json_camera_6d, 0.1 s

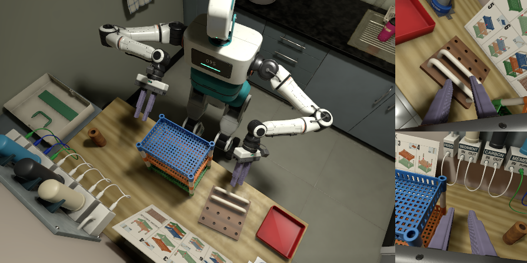R -241 -63 1012, -36 92 14, -90 -38 20, 28. L 171 224 1044, -26 91 33, -79 0 -61, 35. Base. Camera 1163, 1 -47 -88
{"right": {"position": [-0.241, -0.063, 1.012], "rotation": [-0.235, 0.058, -0.970, -0.905, -0.378, 0.196], "gripper": 0.028}, "left": {"position": [0.171, 0.224, 1.044], "rotation": [0.555, 0.421, -0.717, -0.791, 0.001, -0.612], "gripper": 0.035}, "base": [0.000, 0.000, 0.000]}

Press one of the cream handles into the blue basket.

{"right": {"position": [-0.268, -0.067, 1.035], "rotation": [-0.188, 0.008, -0.982, -0.922, -0.345, 0.174], "gripper": 0.028}, "left": {"position": [0.170, 0.236, 1.060], "rotation": [0.664, 0.421, -0.617, -0.698, 0.054, -0.714], "gripper": 0.035}, "base": [0.000, 0.000, 0.000]}
